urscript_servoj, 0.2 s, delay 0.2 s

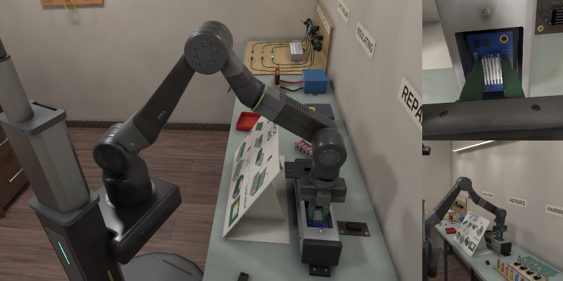R joints 71 51 69 0 60 -93, 193 -578 88, 0 0 -100, 38 -93 0, 21. Torso joints 443. Base. Camera -488 -692 787, 70 45 -56, 51 -86 -6
servoj([1.2341, 0.8829, 1.2087, -0.0002, 1.0494, -1.6235])
rq_move(207)
set_torso([0.443])
set_base([0.000, 0.000, 0.0000])

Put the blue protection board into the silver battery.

servoj([1.2340, 0.8842, 1.2077, 0.0014, 1.0499, -1.6243])
rq_move(181)
set_base([0.000, 0.000, -0.0001])
